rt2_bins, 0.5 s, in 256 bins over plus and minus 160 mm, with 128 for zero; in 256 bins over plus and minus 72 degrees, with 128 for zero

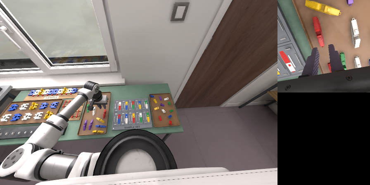R 624 240 63, -1 1 -100, 3 100 1, 22. Base. Camera 244 -5 719, 61 -4 -79, -6 -100 0

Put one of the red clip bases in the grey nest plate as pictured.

0 105 124 106 128 128 128 205 128 128 128
